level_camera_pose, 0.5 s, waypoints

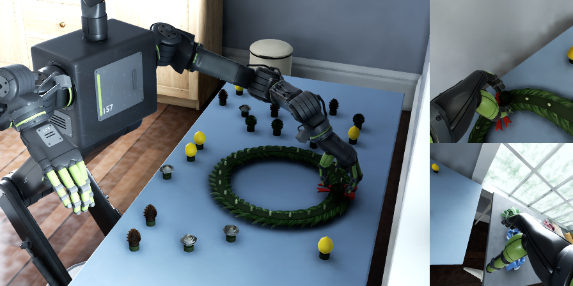R -267 699 1029, 0 100 0, 78 0 -63, 96, tips 15 -12 123, 21 106 124, 4 106 125, -13 107 122, -28 104 102. L 325 923 1400, -1 100 0, -95 0 33, 40, tips 16 -20 124, 24 -76 125, 6 -74 125, -10 -42 58, -22 -40 52. Base. Camera 1775, 1 50 87, 100 -2 0
R433675507500600500578500437096t500500500i500500500m500500500r500500500l500500500 L581731600499600500405500533040t500500500i500500500m500500500r500500500l500500500 B500500500

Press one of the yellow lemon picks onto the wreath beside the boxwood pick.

L585716613499600500405500533042t500501500i500501500m500499500r500502508l501501505
